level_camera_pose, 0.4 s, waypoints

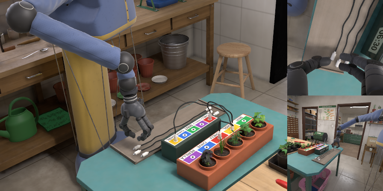R -98 1037 1536, 9 99 -11, 84 -13 -53, 21, tips 0 -23 158, 15 21 160, -15 21 160. Base. Camera 1878, -3 47 88, 100 7 0
R476759634509599489584487447021t500500500i500500500m500500500 B500500500

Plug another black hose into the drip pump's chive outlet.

R475771634509599490584487448021
